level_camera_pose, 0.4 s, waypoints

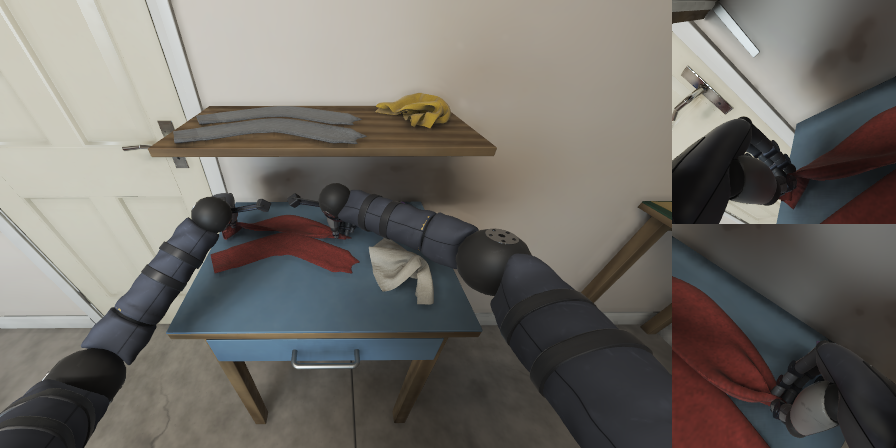R 4 493 588, 1 100 6, 17 -6 98, 0, tips 16 37 123, 21 53 125, 4 53 124, -13 49 122, -28 50 110. L -289 444 579, -13 93 35, 32 37 -87, 0, tips 13 -39 125, 19 -52 126, 4 -50 126, -12 -47 122, -28 -49 110. Base. Head 0 38. Camera 1309, 0 62 79, 100 0 0
R501623397501600506517494598000t500500500i500500500m500500500r500500500l500500500 L428611395487593535532537413000t500500500i500500500m500500500r500500500l500500500 B500500500 E500500

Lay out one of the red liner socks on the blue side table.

R501621397501600508517492598000t501506498i499496499m500498499 Lt504474489i500515494m501507497r500499500l501500500 E504495
